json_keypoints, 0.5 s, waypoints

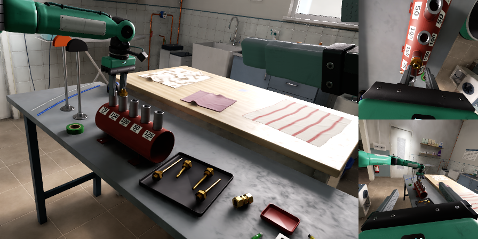R 478 -53 1283, 15 99 -7, 94 -12 33, 110. L 636 654 988, -2 5 -100, -95 -30 0, 35. Camera 248 -173 1291, 58 71 -40, 80 -60 11
{"right": {"points": [459.6, -171.2, 1291.7, 417.1, -45.1, 1261.5, 538.7, -60.8, 1304.7]}, "left": {"points": [638.5, 648.1, 1107.5, 610.1, 645.7, 987.8, 662.6, 662.2, 987.6]}}

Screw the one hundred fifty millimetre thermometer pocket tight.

{"right": {"points": [463.5, -169.7, 1290.6, 421.1, -43.5, 1260.5, 542.7, -59.3, 1303.5]}, "left": {"points": [650.2, 637.8, 1106.2, 639.8, 636.2, 986.2, 659.6, 638.6, 986.2]}}
